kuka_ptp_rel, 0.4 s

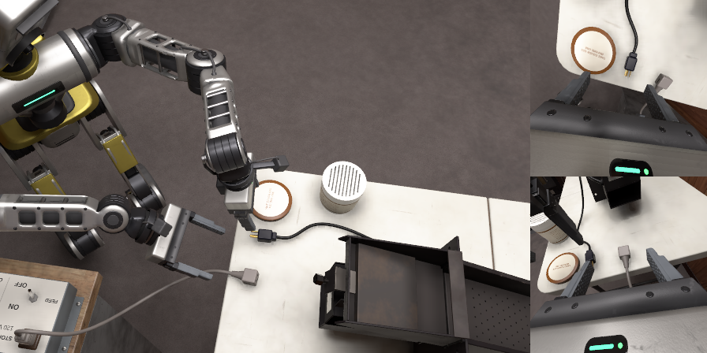R joints 113 6 -115 73 -106 23 51, 632 112 100, 67 57 -47, 65 -76 1, 89. L joints 103 22 -78 50 -104 108 74, 599 236 115, 14 16 -98, 76 -65 1, 90. Torso joints 292. Camera 938 -17 1041, -36 30 -88, 60 80 3

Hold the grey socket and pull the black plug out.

R: PTP_REL {A1 1.87, A2 1.65, A3 0.19, A4 3.00, A5 -0.28, A6 0.84, A7 1.25}
L: PTP_REL {A1 3.13, A2 1.33, A3 -3.33, A4 2.56, A5 4.27, A6 0.55, A7 1.78}
